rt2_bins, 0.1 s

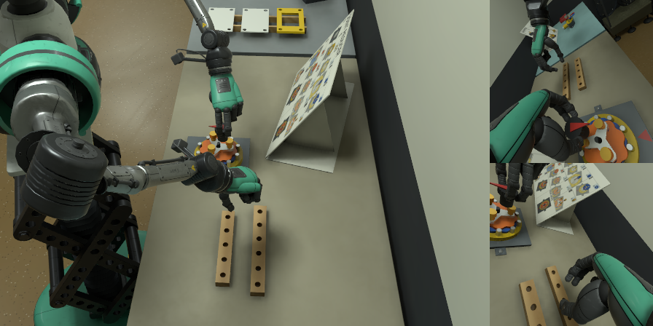R 359 -299 129, 3 1 -100, 94 35 3, 30, tips 15 24 124, 23 69 125, 6 70 125, -10 40 66, -22 39 60. L 388 -47 138, 1 -4 -100, 7 100 -4, 32, tips 15 -24 124, 24 -70 125, 6 -71 125, -10 -43 56, -22 -42 51. Base. Camera 141 -1041 1051, 21 67 -72, 95 -30 0

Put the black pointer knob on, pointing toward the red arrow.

0 128 128 128 128 128 128 176 128 128 128 128 128 128 128 128 128 128 128 128 128 128 128 130 130 124 128 128 130 210 128 128 128 128 128 128 128 128 128 128 128 128 128 128 128 128 128 128
